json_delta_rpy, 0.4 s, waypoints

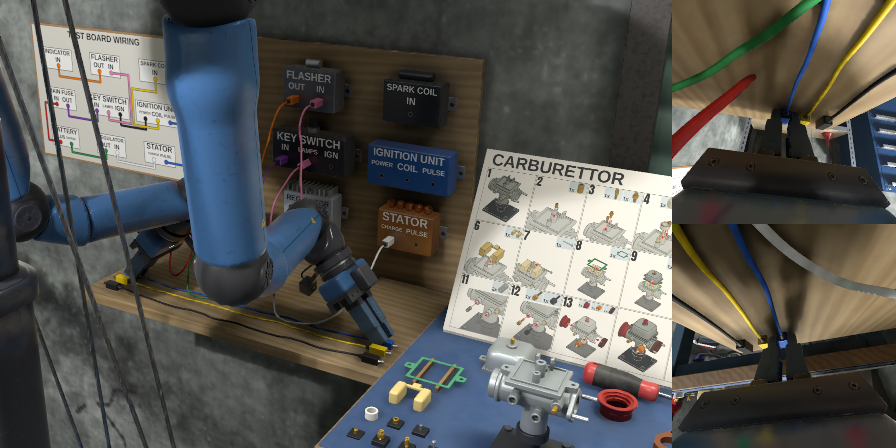R 435 -278 20, -1 -64 -77, 100 -1 0, 12. L 436 239 20, 0 64 -77, -100 1 0, 12. Base. Camera -676 -776 677, 83 44 -36, 47 -88 2

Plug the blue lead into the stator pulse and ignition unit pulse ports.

{"right": {"position": {"x": 0.2, "y": 0.0, "z": 9.7}, "rotation": {"roll": 0.1, "pitch": 0.0, "yaw": 0.0}, "grip": 0.00}, "left": {"position": {"x": 0.0, "y": 0.0, "z": 9.6}, "grip": 0.00}, "base": {"forward": 0.0, "left": -0.1, "turn_left": 0.0}}
